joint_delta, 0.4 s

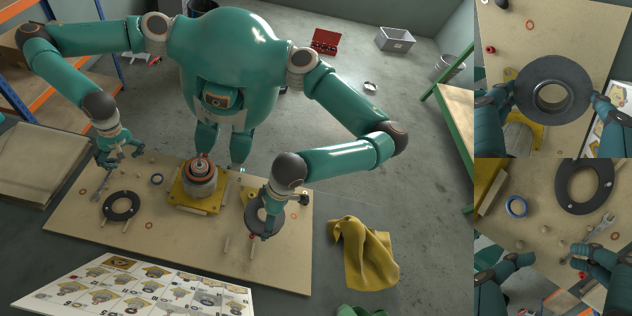R joints 85 78 -63 124 -89 87 -70, 408 -235 94, -1 0 -100, 72 -69 0, 47, tips 0 -33 129, 12 31 131, -12 31 130. L joints 90 71 -60 108 -88 94 64, 477 231 128, 0 0 -100, 99 11 0, 109, tips 0 64 146, 12 -62 147, -12 -62 148. Torso joints 431. Base. Camera 774 139 766, -59 -4 -81, -23 97 12

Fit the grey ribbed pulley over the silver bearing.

R501502501502501500501499t500500500i500500500m500500499 L596418510534558560643485t500476502i500519502m500519502 B500500500
